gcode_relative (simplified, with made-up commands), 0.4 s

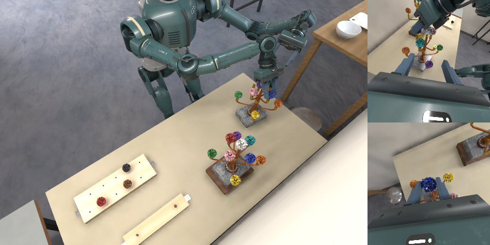R 623 53 235, 53 -12 -84, -23 -97 0, 36. L 538 208 270, 14 -86 -49, -99 -16 1, 70. Base. Camera 834 -591 945, -42 33 -85, 65 76 -3

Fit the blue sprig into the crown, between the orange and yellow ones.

T1 G91 G1 X-0.9 Y-0.5 Z-5.1 A0.0 B0.0 C0.0 S23.7
